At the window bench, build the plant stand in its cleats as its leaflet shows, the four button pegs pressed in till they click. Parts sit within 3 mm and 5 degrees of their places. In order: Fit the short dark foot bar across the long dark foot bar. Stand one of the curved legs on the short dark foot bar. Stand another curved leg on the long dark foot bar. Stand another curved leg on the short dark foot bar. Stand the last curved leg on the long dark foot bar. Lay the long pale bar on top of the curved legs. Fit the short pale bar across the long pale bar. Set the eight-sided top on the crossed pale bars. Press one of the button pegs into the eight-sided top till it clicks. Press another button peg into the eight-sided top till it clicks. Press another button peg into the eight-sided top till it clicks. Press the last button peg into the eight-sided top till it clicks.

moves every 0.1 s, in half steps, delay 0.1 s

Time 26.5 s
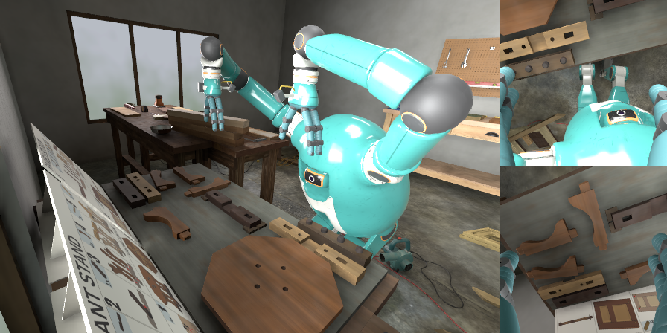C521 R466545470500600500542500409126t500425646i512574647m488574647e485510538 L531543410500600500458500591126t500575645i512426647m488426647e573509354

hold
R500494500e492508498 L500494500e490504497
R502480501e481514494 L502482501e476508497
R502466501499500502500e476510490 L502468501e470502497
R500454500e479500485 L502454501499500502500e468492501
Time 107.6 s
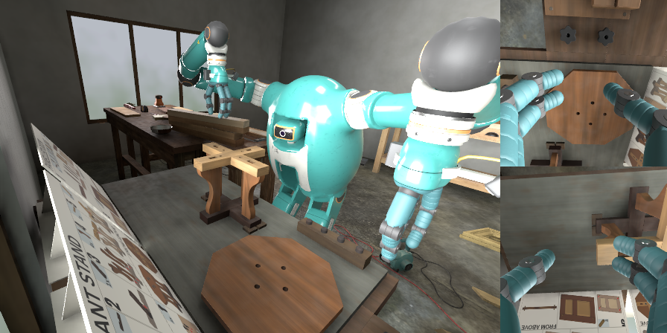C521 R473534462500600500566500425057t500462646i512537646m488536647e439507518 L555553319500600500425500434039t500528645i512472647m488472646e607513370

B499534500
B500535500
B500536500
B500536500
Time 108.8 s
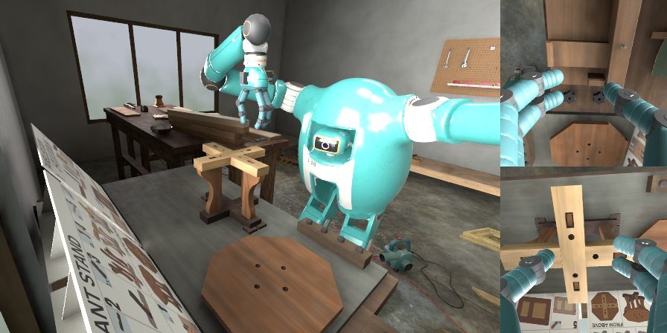C521 R503534429500600500566500425057t500462646i512537646m488536647e467507486 L585553287500600500425500434039t500528645i512472647m488472646e636513338

B500513499
B500508500
hold
hold
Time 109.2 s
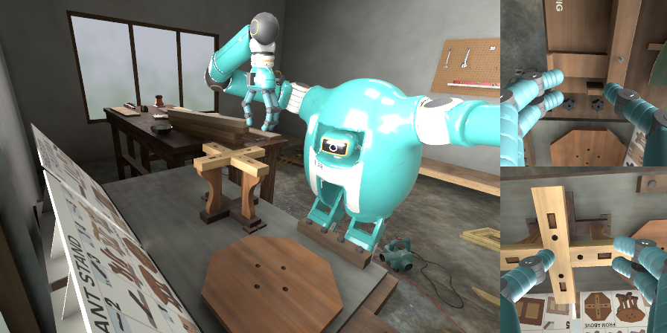C521 R506534426500600500566500425057t500462646i512537646m488536647e470507483 L588553283500600500425500434039t500528645i512472647m488472646e638513335

hold
hold
hold
R496502480499520497500t500497500i500503501m500503500e504482501 L480508525501514504500t500504501i500496500m500496501
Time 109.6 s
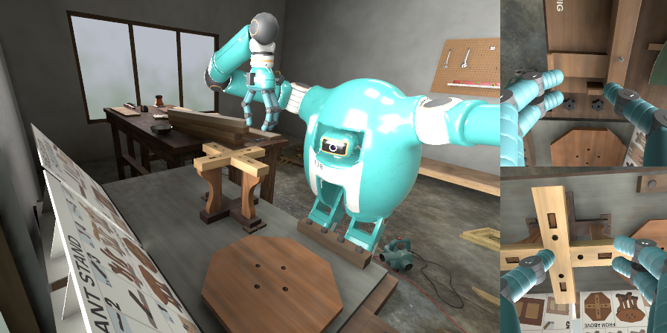C521 R505534426500600500566500425057t500462646i512537646m488536647e470507483 L588553283500600500425500434039t500528645i512472647m488472646e638513335

R487504460497542495500t500491500i500509501m500510500e508464502 L454516555504530508500t500512501i500488500m500488501
R480502442498556493500t500491500i500509500m500509500e514450494 L437522575503540509500t500518500i500482500m500482500
R476500430499566491500e519454479 L427526588504546514500
R476496423499570491500 L423530593503546516500
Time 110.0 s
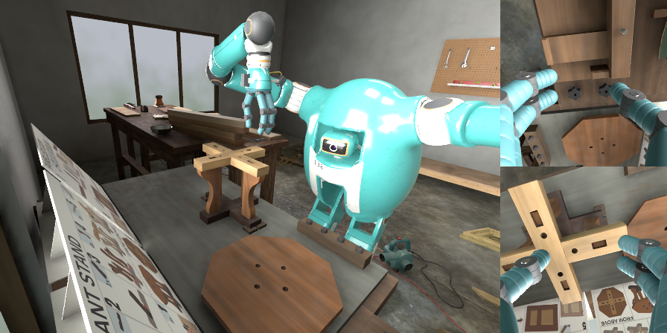C521 R503535416504600499538497407072t500455646i512544647m488544647e473498481 L577557296494600502411496454064t500541646i512460647m488460647e641515336

R476496421499572489500 L420532595502546515500
R476500421501572490500 L423536593502548515500
R476502423501570490500 L424538590501548517500
R476508423501568490500 L427548586498546518500
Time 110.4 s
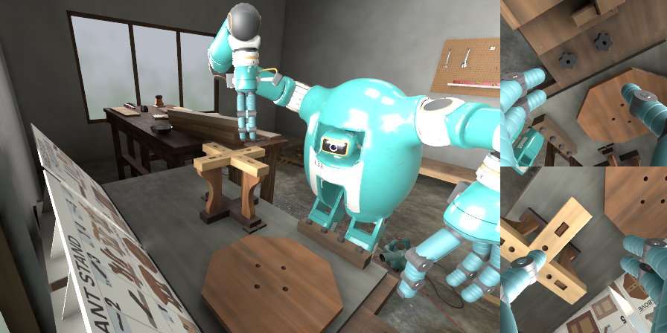C521 R497535399511599496483498401075t500453646i512546646m488545647e477497470 L559565317484598507402485488075t500547645i512455647m488454646e637520335

R476516423504570489500 L430558585497548518500
R477526426506570487500e528508450 L437572575496550520500
R478536430506570487500 L448586561495550522500
R480548437506568487500 L470582537495540517500
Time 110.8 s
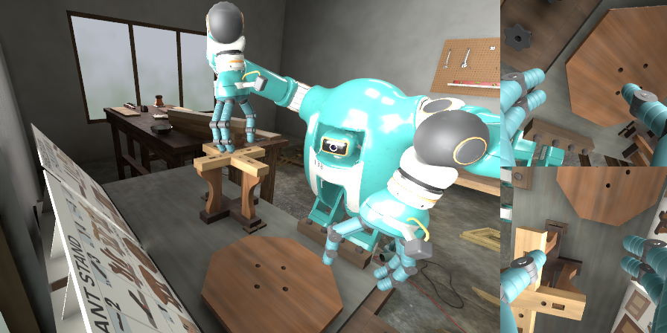C521 R492539382517598493435506424075t500453646i512546646m488545647e484500457 L544579335474596513408472526075t500547645i512454647m488454646e632531334

R482558444508568488500 L487564515496526511500
R484574451510570486500 L497536503498512506500
R488584459510570486500
R489594469511568485500 L500500500
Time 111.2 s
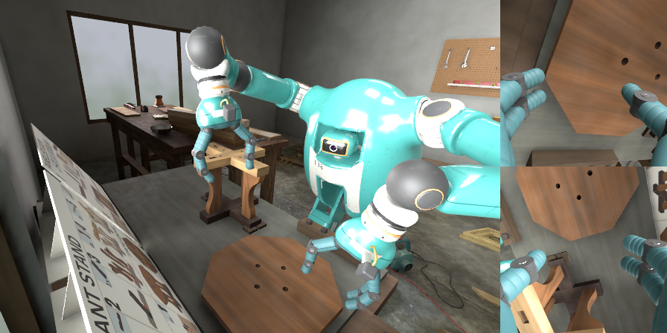C521 R489554370523597490407519468075t500453646i512546646m488545647e488509448 L541590338470594515416466542075t500547645i512454647m488454646e633535334

R491600476512568483500 L500500500500500500500
R493608483514568483500
R495608488513564485500
R496590492510550488500
